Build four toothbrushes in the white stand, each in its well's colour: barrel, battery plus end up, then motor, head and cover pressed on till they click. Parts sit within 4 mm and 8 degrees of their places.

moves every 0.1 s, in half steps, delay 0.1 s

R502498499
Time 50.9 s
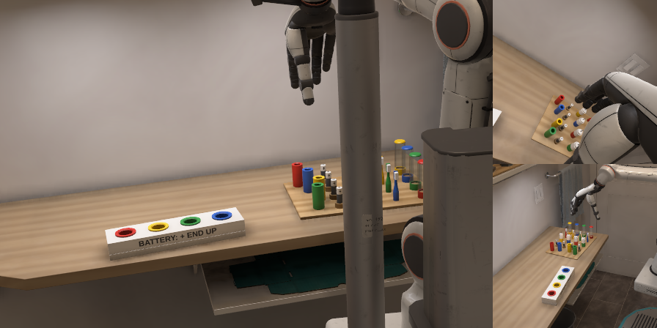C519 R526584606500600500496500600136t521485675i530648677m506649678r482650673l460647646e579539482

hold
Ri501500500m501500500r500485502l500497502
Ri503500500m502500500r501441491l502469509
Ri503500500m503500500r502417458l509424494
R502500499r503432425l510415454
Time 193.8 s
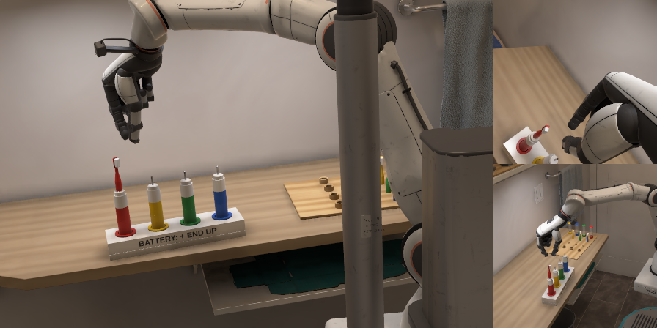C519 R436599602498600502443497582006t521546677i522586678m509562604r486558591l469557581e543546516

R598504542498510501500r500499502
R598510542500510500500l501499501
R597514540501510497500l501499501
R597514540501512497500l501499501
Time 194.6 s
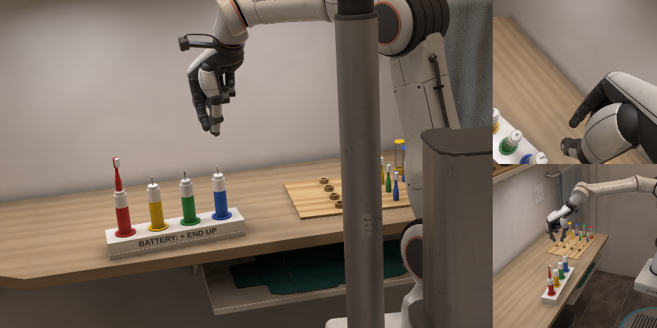C519 R477604621498600500456499590009t521545677i522588678m509562605r486557594l470555584e560541511

R597516540501510497500
R595516541502510499500
R597518540499512498500
R596518538499512498500
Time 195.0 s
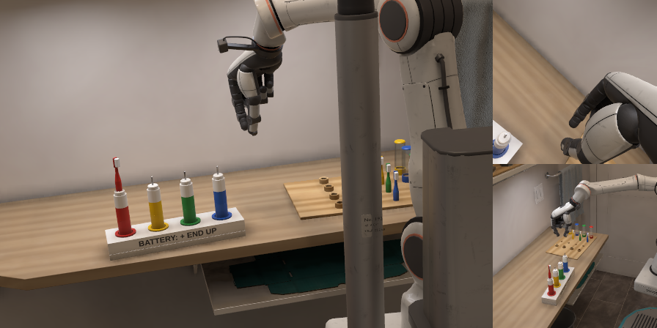C519 R498608630498600501463499593009t521544677i522588678m509562605r486557594l470555584e565540509

R596518538501510497500
R597518540502510499500
R597518540502510499500
R597520540499510498500
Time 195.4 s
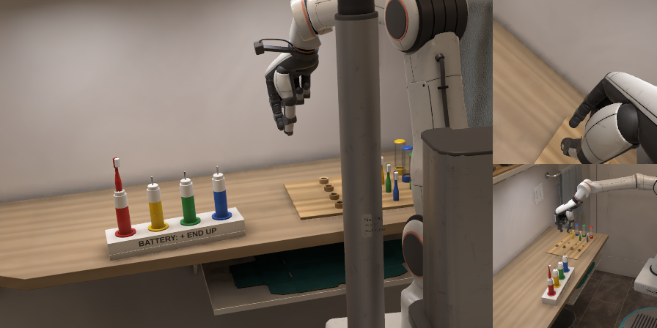C519 R519612639498600500470499596009t521544677i522588678m509562605r486557594l470555584e567540510

R595522541499510498500
R594522539501512497500
R596524538501512497500
R593524537501510497500
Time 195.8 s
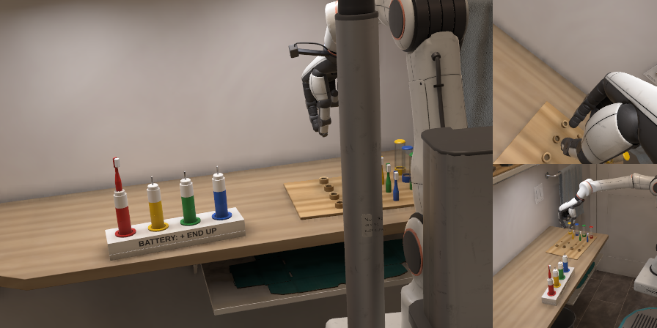C519 R540617648499600500478500598009t521545677i522588678m509562605r486557594l470555584e569541515

R594526539502510499500
R591528538502510499500
R589534537501510497500
R588538535501510497500
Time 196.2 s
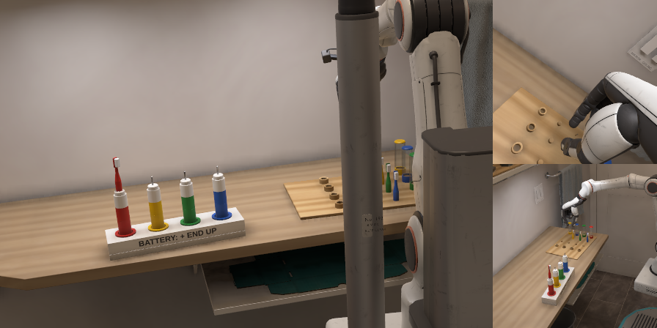C519 R560624657499600499485501599009t521545677i522588678m509562605r486557594l470555584e572542522

R577542531502508499500
R559546524502508499500
R535542515
R515532504
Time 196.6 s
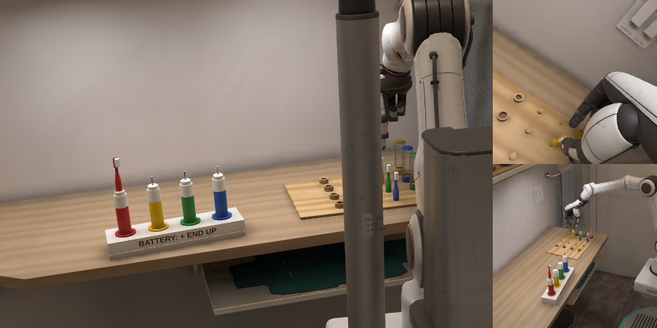C519 R576634663499600499491501600009t521545677i522588678m509562605r486557594l470555584e576546530

R504516498
R499504498
hold
hold
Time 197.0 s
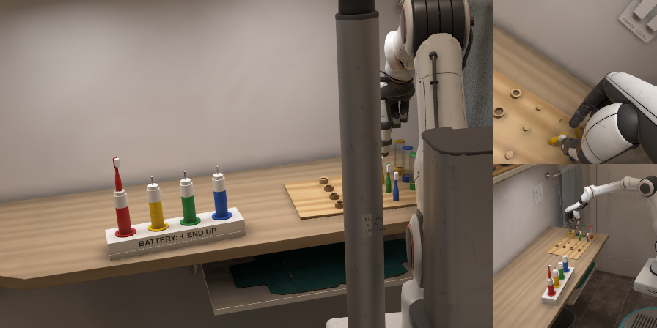C519 R576637664500600500491500600009t521545677i522588678m509562605r486557594l470555584e576546532

hold
hold
hold
R499498498
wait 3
R501514497
R503528497t500504500i500497500
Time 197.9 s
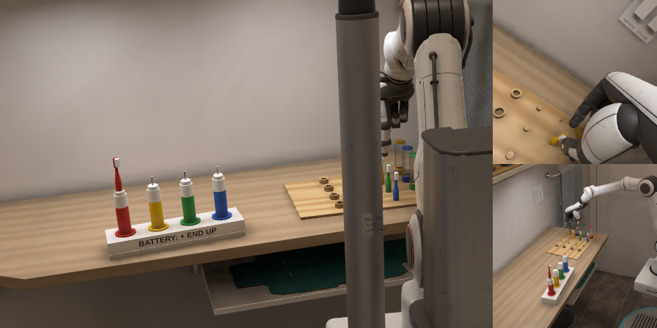C519 R576637664500600500491500600009t521545677i522588678m509562605r486557594l470555584e576546532

R503534497t500506500i500495500
R501528497t500506500i500495500
R501516497t500506500i500495500
Rt500506500i501495500
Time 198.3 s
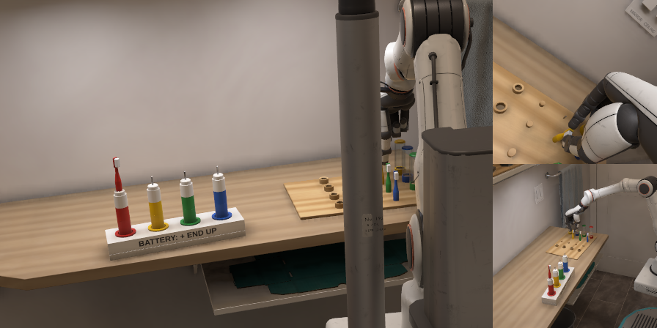C519 R577644664500600500491500600001t521550677i522583678m509562605r486557594l470555584e576547533

Rt500501499i500499499
Rt501506497i501493497m500500499r500501499l500500499
Rt501512496i502488496m500499495r500500496l501501496
Rt502516495i503486495r500500496
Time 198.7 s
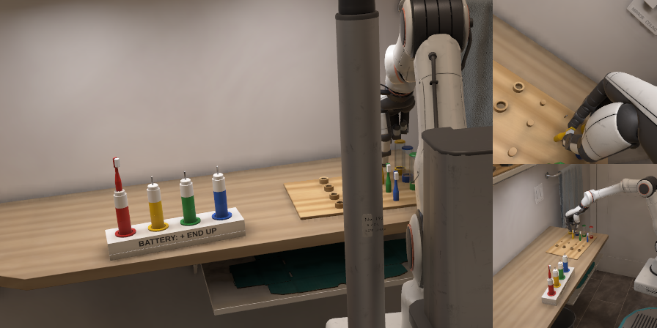C519 R577644664500600500491500600000t521552677i523581678m509562605r486557593l470555584e576547533

Rm500500495r500500496l501501496
Ri502486495m500500495r500500496l501501497
R499494498r500500496l500501497
R499478498m500500496r500501496l500501497
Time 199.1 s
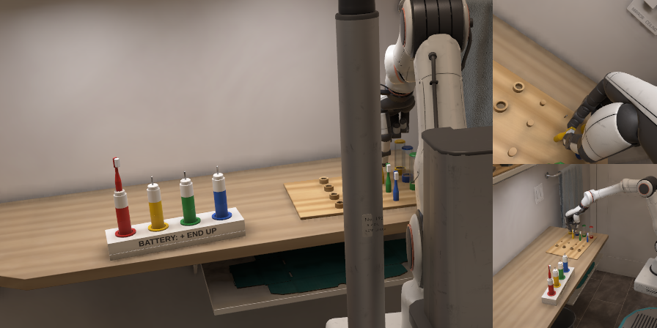C519 R577644664500600500491500600000t521553676i523580678m509562598r486557587l470557578e576547533

R497460497m500500496r499501496l500501497
R485446491
R468442483500496500500m500500496r499501496l500501497
R444440473500494500500
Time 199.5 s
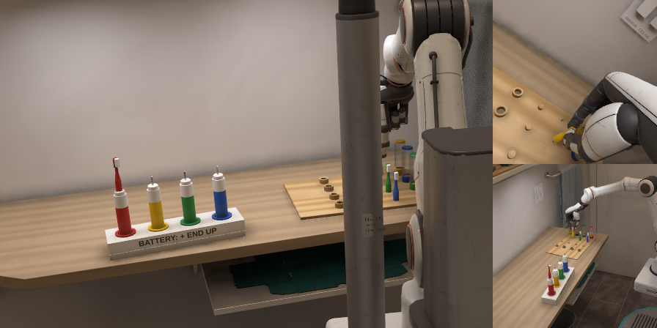C519 R574636663499600500491500600000t521553676i523581678m509562593r486558583l469558575e575545529

R425444464500492500500m500501497r500502498l500501498
R411448459498490501500
R411454457498490501500m500502498r500502499
R408460456498490501500
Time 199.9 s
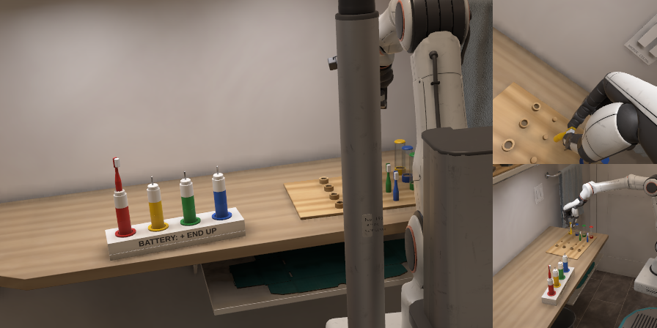C519 R557624655500600500485500599000t521553676i523581678m509563590r486559580l469559573e571542520

R408462456498490501500
R408464456498490501500
R408464456498490501500
R408466456498490501500
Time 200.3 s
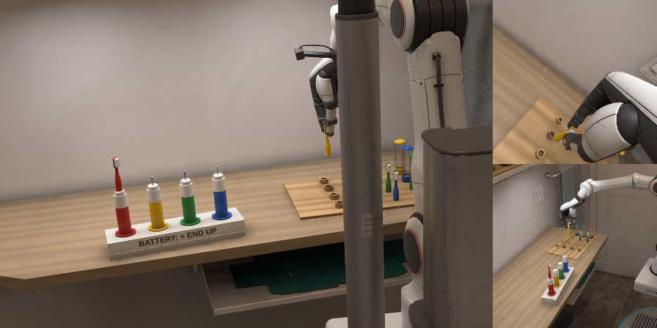C519 R539617647500600500479500598000t521553676i523581678m509564589r486560580l469559572e569540514

R405468455499490503500
R407468454501490502500
R408470456498490501500
R405468455498490501500
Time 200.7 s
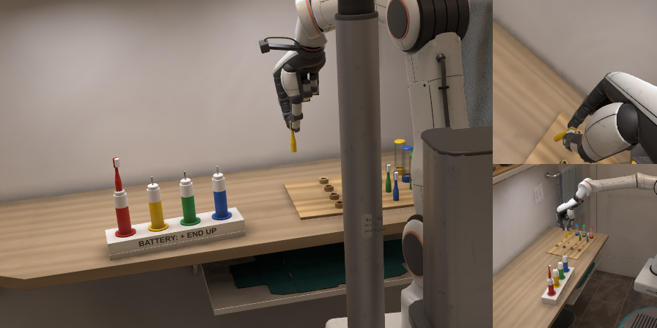C519 R516609636500600501471500596000t521553676i523581678m509564589r486560580l469559572e567539509

R408472456499490503500
R408472456499490503500
R405472455499488503500
R405472455498488501500
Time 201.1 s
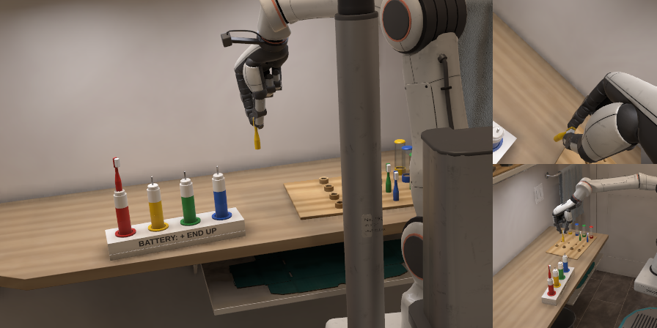C519 R498604627500600500465500594000t521553676i523581678m509564589r486560580l469559572e565540508

R408474456498490501500
R405478455501490502500
R405480455501490502500
R405480455499490503500
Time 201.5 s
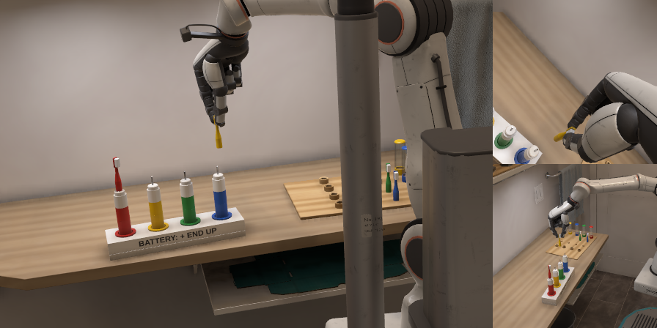C519 R476598618501600501457500590000t521553676i523581678m509564589r486560580l469559572e561540510

R408486456499490503500t503514495r499501499
R408494456499490503500
R410502455499490503500
R427518465499492503500
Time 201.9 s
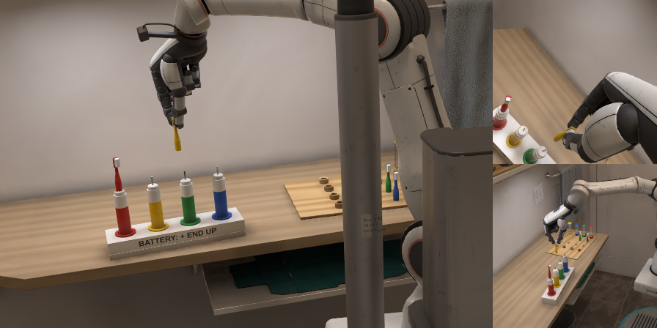C519 R452596607501600500450500587000t522554676i523581678m509564589r485561579l469559572e550543514

R449530475499494503500
R475536487
R493532494501498502500
R501520497
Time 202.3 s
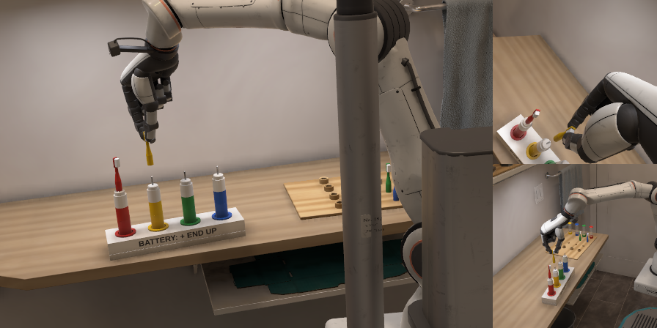C519 R443601602501600500447500585000t522554676i523581678m509564589r485561579l469559572e547544514

hold
hold
hold
hold
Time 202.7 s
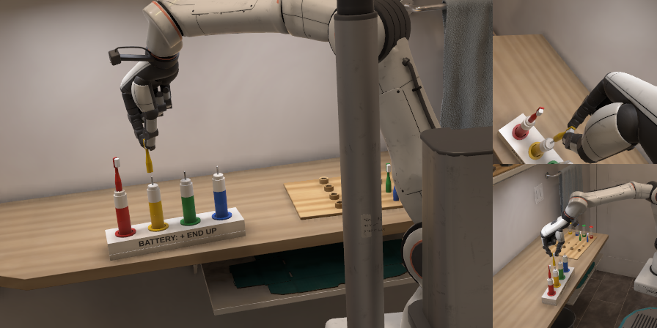C519 R442604602500600500447500585000t522554676i523581678m509564589r485561579l469559572e547544514

hold
R504498500
R506498499t501513496
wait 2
R502498499
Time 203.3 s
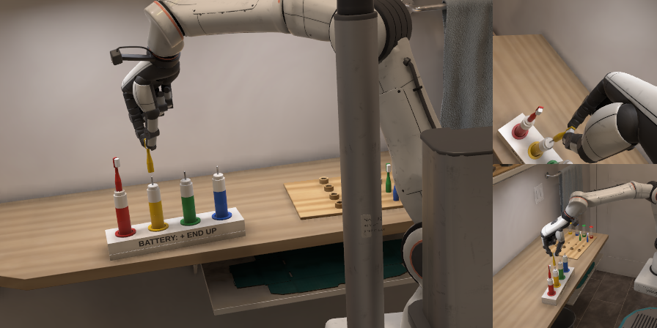C519 R443604602500600500447500585000t522554676i523581678m509564589r485561579l469559572e548544514

hold
R501500497t503520494i504479492
R502506495t503522492i504476490
R502510495t503522492
R503512497
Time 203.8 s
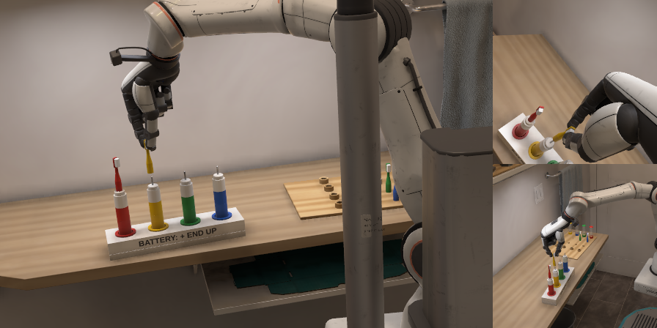C519 R443605602500600500447500585000t522554676i523581678m509564589r485561579l469559572e548544514

R504512498
R504512498
R502514499
R502516499
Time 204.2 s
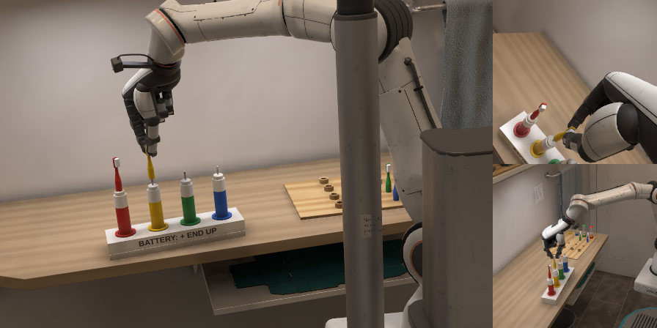C519 R443608601500600500447500585000t522554676i523581678m509564589r485561579l469559572e548544514

R502518499
hold
hold
R504500498t502516494i503481493
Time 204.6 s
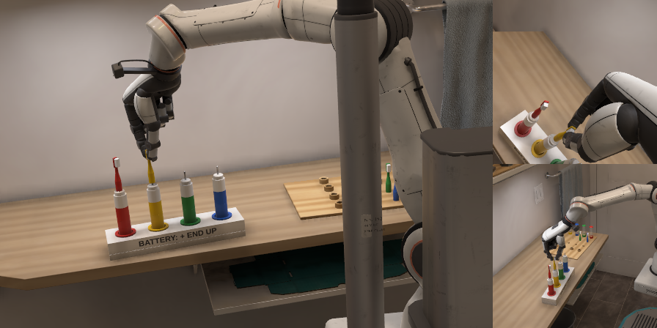C519 R443610601500600500446500584000t522554676i523581678m509564589r485561579l469559572e548544514

R504498498t501505498i501494498
R502498499t500499500i500501500
Rt500499500i500501500
Rt500498500i500501500
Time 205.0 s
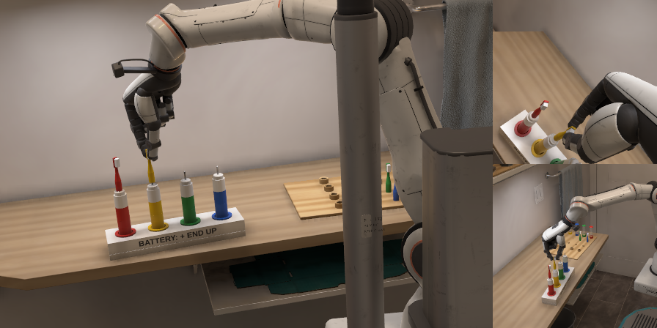C519 R443610601500600500447500585000t522553676i522583678m509564589r485561579l469559572e548544514

R504494498t500498500i499502500
R504482498t500495500i499505499m500499502r500499502l500499502
R502466499t500494501i499505500m500500503l500500504
R502462499i500503500m500498510r500497508l500499505
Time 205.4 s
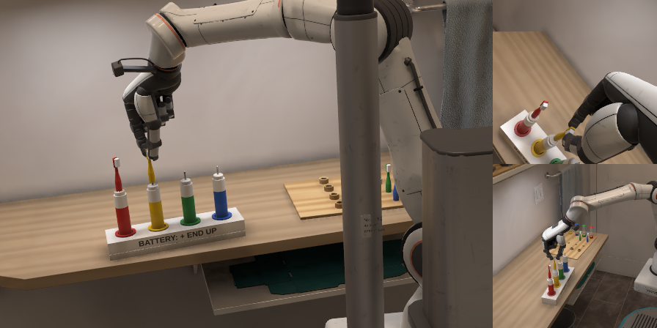C519 R443608601500600500447500585005t522549676i522586678m510564590r485560581l468559573e548544514

R502468499m499499506r500498506l502497508
R502480499m499499509
Rm499500508r500500503l501499503
Rm500500507r500500503l500500503
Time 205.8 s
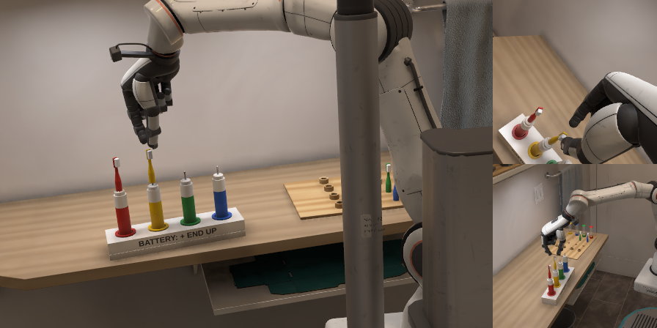C519 R443602601500600500447500585008t522545677i522589678m509562600r485558588l470556581e548544514

Rr500500503
Rt500504500i500498500r500499505l501499502
R502498499t500506500i500496500m500500501
Ri500496500r500500502
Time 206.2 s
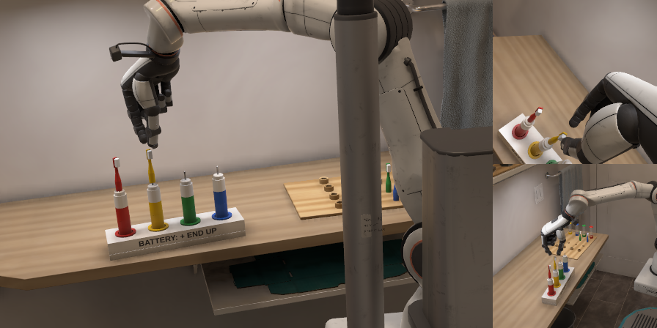C519 R443603601500600500447500585008t522546677i522588678m509562605r486557592l469556584e548544514

Rt499505500i500495500
R502498499t499505500i500495500
Rt500505500i501495500
Rt500505500i500495500
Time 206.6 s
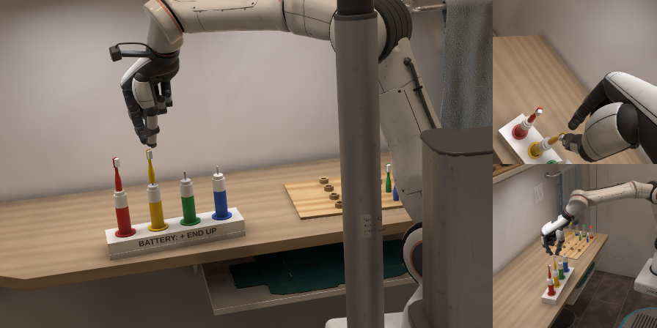C519 R443603602500600500447500585000t521553677i522582678m509562606r486557594l470555584e548544514

Rt500505500i500495500
Ri501495500
R502500499t500503499i500497499
R503502501t501509497i502491497m500500498r500500498l500500498
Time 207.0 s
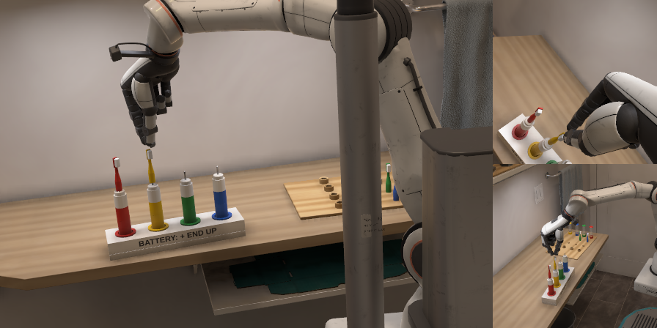C519 R443603602500600500447500585000t521558677i523577679m509562606r486557594l470555584e548544514

R503504501t501506498i501495498m500499495r500500496l501500496
R503504501t500505499r500500496l501501496
R503502501m500500495r500500496l501501497
R502502499i500496499r500501497l500501497
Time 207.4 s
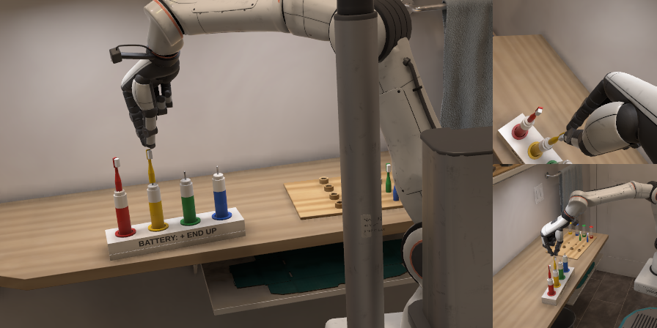C519 R443604602500600500447500585000t521559677i524576678m509561601r486557590l470556581e548544514

R502506499t500504498m500501497r500501497
R502512499r500502498
R504514498i501496499
R504514498
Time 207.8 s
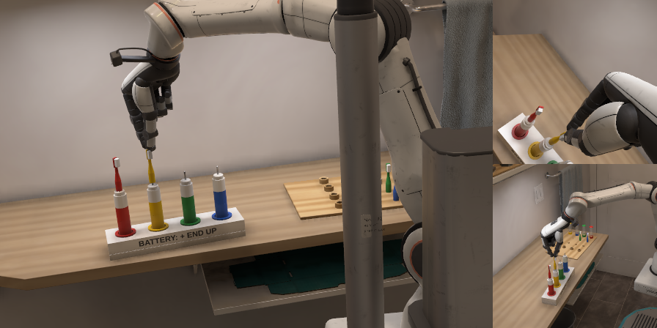C519 R443606602500600500447500585000t521560676i523575678m509562597r486558586l469557578e548544514

R502518499t501505498i501495498
R501524497t501505499m500500501r500500501l501500501
R501528497i501495498
R503534497t502505499i501494498
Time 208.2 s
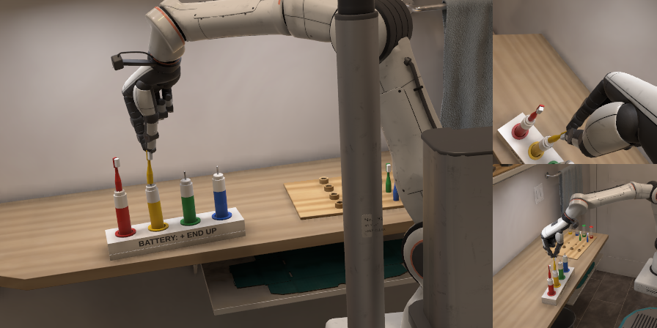C519 R443607602499600501446499584000t520561675i524575678m509562597r486559586l470557578e548544514

R502538499
R504540498
R504546498
R504550498
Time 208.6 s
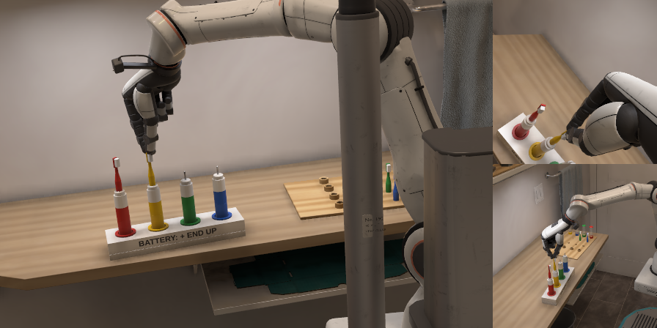C519 R442608602499600502446498584000t520563675i523576678m509562598r486559587l470557579e548544514

R504552498
hold
hold
R502534499t501501500i500496499
R502516499t500499500i500499500
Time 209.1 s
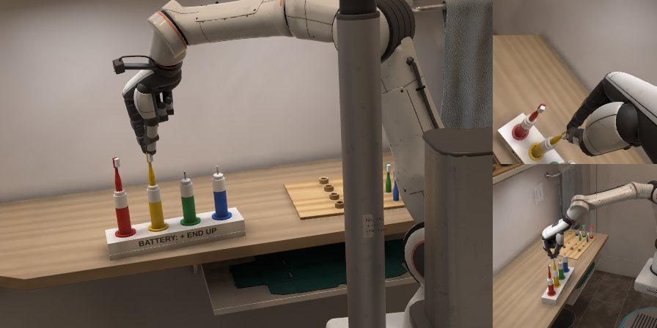C519 R443608602499600502446498584000t519563675i523577678m509562598r486559587l470557579e548544514

R501500502i500501500
R503484501
R510468502
R520458504500502500500t501496500i500503500m500500501r500500501l500500501
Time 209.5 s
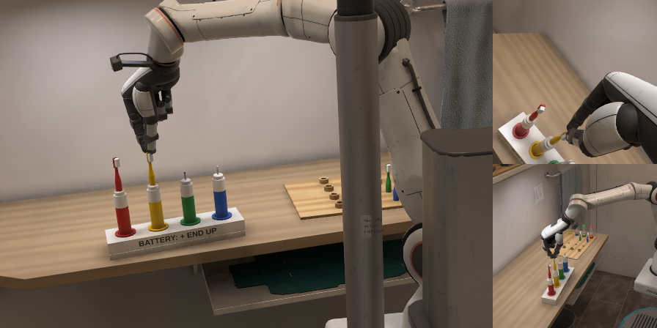C519 R442607602500600500447500585000t519562675i523578678m509562598r486559587l470557579e547544514

R543462513500504500500t501489501i499508500m500500503r500500503l500500502
R567472523500506500500t502485501i499510499m500500503l500499503
R587484529500508500500i499507500m500500503r500500503l501499504
R600494532500510500500t501493501m500500503r500500503l500500502
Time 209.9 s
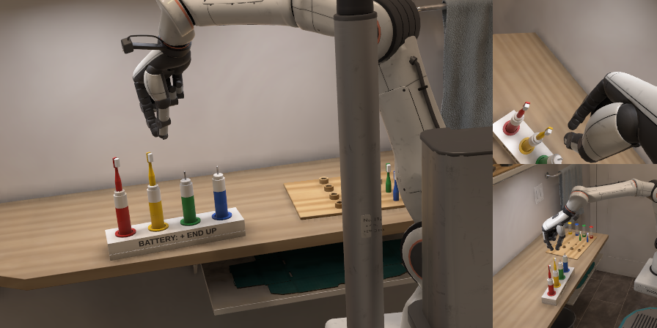C519 R454599606500600500450500586003t521550676i522586678m509562601r486559590l469556582e554542512

R602506531500510500500m500500503r500499502l500500502
R600512532500510500500r500499502
R601516534499512498500m500500502
R601516534499512498500
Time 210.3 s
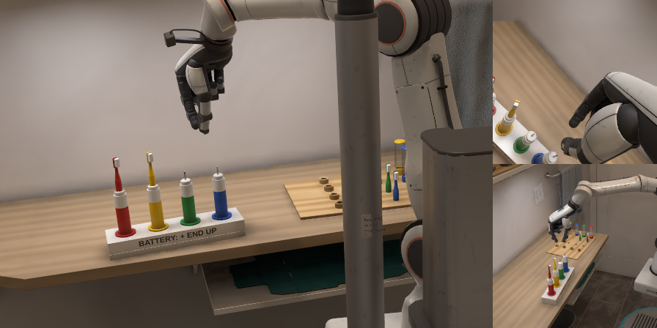C519 R473600613499600500455499589009t521545677i522588678m509562604r486558593l469556584e561540508

R600518532499510498500
R600520532501510497500
R602520533501510497500
R602520533500510500500
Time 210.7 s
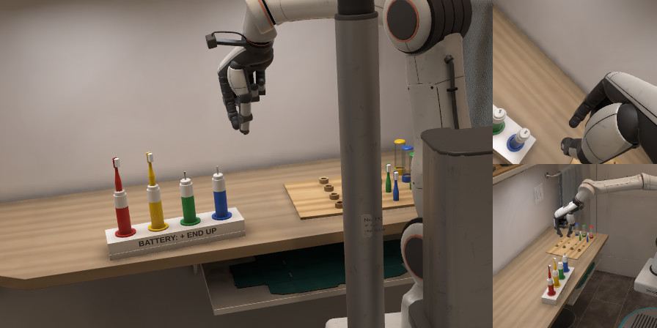C519 R494604620499600500463500593009t521545677i522588678m509562606r486558593l469556584e567539504

R601520534500510500500
R600522532501510497500
R600522532501512497500
R597522531501512497500
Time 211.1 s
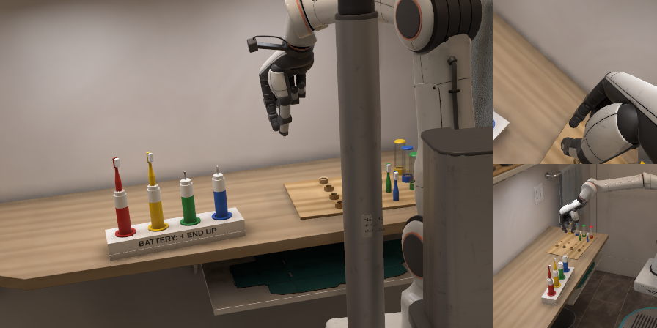C519 R516609628499600499470500595009t521545677i522588678m509562606r486558593l469556584e570539502

R597524531501510497500
R600526532501510497500
R598526533502510499500
R597528531500510500500
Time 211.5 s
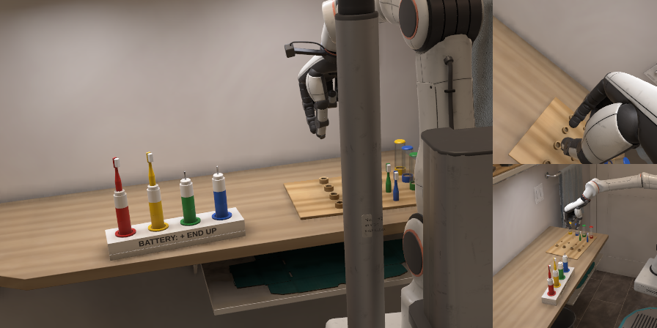C519 R540615636499600499478500598009t521545677i522588678m509562606r486558593l469556584e571539505

R597530531499510498500
R595532530501510497500
R593536531501510497500
R592540529501510497500
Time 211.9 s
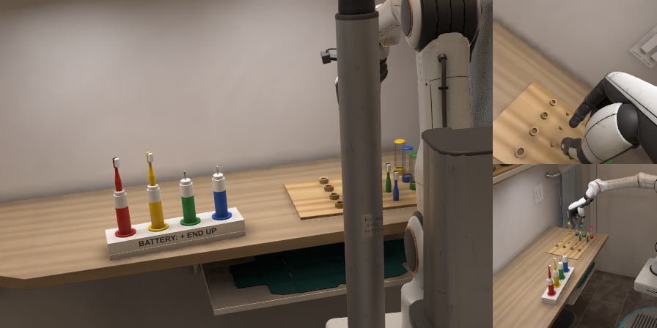C519 R559621643499600499484501599009t521545677i522588678m509562606r486558593l469556584e572539509

R582546527502510499500
R566550521502508499500
R540546511
R517534503
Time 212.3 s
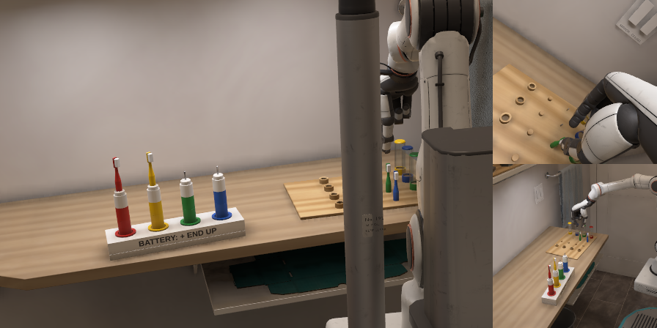C519 R577633649499600499491501600009t521545677i522588678m509562606r486558593l469556584e575541518

R502518499
hold
R499498498
hold
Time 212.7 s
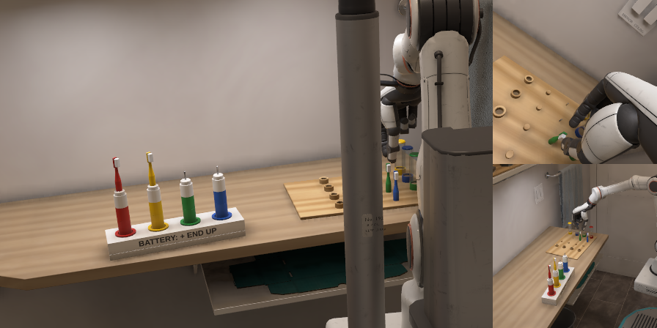C519 R578637649499600499491501600009t521545677i522588678m509562606r486558593l469556584e575542519

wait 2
R499498498
hold
R498498496
hold
R499498498
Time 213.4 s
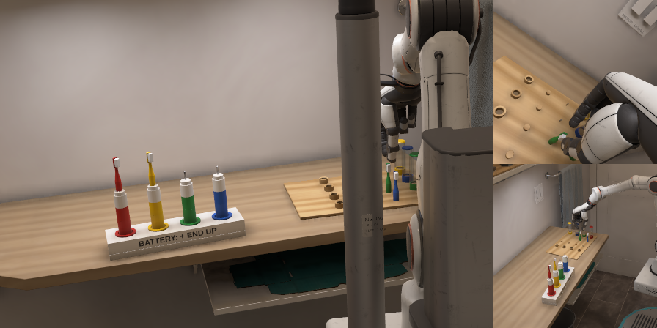C519 R578637649500600499491501600009t521545677i522588678m509562606r486558593l469556584e575542519

hold
R502504499
R503512501
R503522501
R502528499
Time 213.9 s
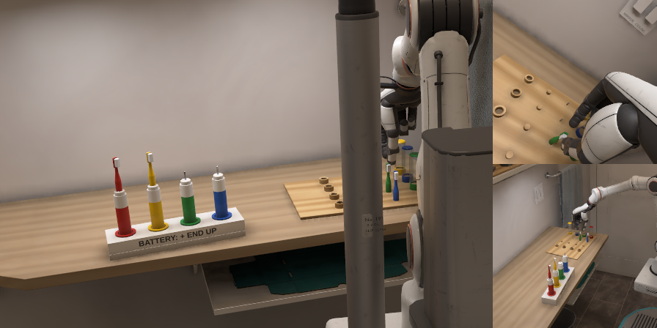C519 R578639650500600499491501600009t521545677i522588678m509562606r486558593l469556584e575542520

R501526497t500506500i500494500
R501520497
R501512497t500506500i500494500
Rt500505500i501494500
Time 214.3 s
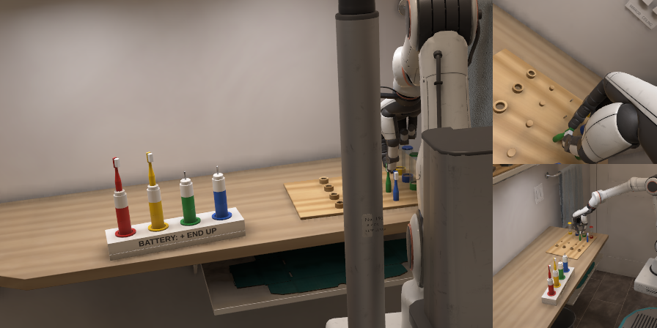C519 R578644650500600499491501600001t521550677i522583678m509562606r486558593l469556584e576542521

R499498498t500501500i500496500
Rt501506498i501494498m500500499r500500499
Rt501512496i502489496m500499495r500500496l501501496
Rt502516494i503486494
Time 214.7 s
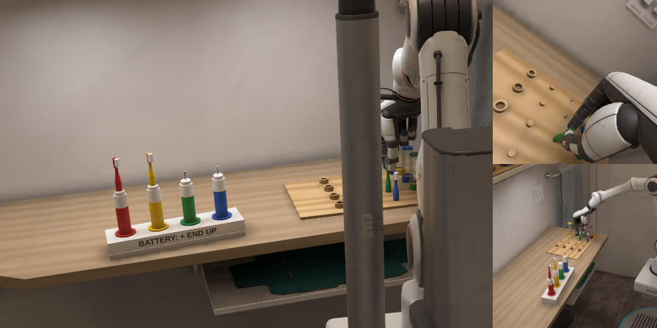C519 R578644650500600499491501600000t521551677i523580679m509562605r486558593l469556584e576542522

Rm500500495r500500496l501501496
Rt502516495i502484495m500500495r499500496l501501497
Ri502485495r499500496l501501497
R501488497m500500496r500501496l500501497
